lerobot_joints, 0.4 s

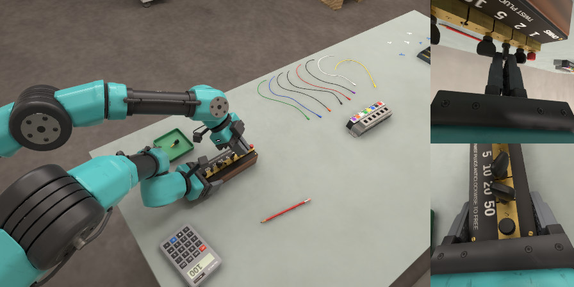R joints -20 65 83 41 -37 135, 799 8 26, 89 6 -45, 7 -100 0, 70. L joints -12 74 36 17 46 -58, 904 1 96, 38 -57 -73, 83 55 0, 5. Camera 508 -390 821, 37 49 -79, 84 -54 6
{"right_j1.pos": -19.5, "right_j2.pos": 65.4, "right_j3.pos": 83.3, "right_j4.pos": 40.6, "right_j5.pos": -36.8, "right_j6.pos": 135.3, "right_grip.pos": 74, "left_j1.pos": -12.0, "left_j2.pos": 73.8, "left_j3.pos": 35.6, "left_j4.pos": 16.7, "left_j5.pos": 45.7, "left_j6.pos": -57.8, "left_grip.pos": 5}

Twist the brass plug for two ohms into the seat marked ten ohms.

{"right_j1.pos": -19.5, "right_j2.pos": 65.4, "right_j3.pos": 83.2, "right_j4.pos": 41.2, "right_j5.pos": -36.7, "right_j6.pos": 134.9, "right_grip.pos": 64, "left_j1.pos": -13.7, "left_j2.pos": 69.7, "left_j3.pos": 47.7, "left_j4.pos": 7.6, "left_j5.pos": 30.3, "left_j6.pos": -40.5, "left_grip.pos": 0}
